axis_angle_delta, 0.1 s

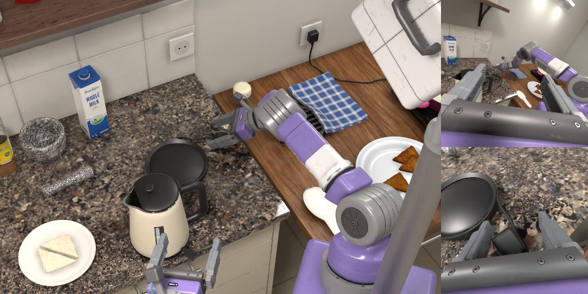R 505 -558 33, 81 12 -57, 15 -99 0, 79. L 346 66 442, 10 -99 -7, -98 -11 14, 94. Camera 76 704 1544, 20 -61 -76, -95 -31 0

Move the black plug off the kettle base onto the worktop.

right position: 0.0 0.0 0.0; gripper: 8.8
left position: 0.0 0.0 0.0
